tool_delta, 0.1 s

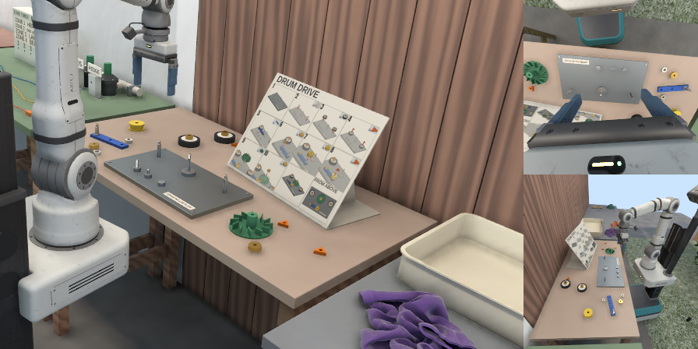R -239 438 1544, 0 100 0, -82 0 57, 110. Camera 706, 4 39 92, 99 -11 0

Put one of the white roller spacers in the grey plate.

R500500500500500500460
